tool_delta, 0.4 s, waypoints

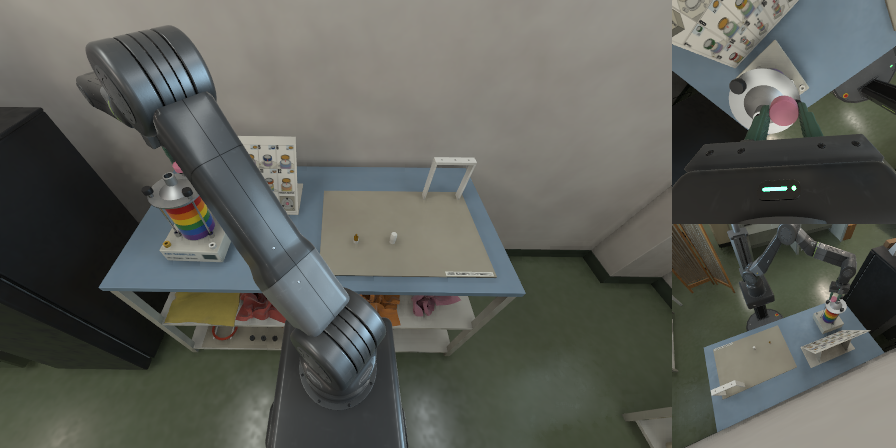R -434 465 619, 0 100 0, 81 0 -59, 40. Base. Head 1 49. Camera 1571, 0 76 65, 100 0 0

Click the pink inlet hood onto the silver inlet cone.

R468453507500500500492 E499500
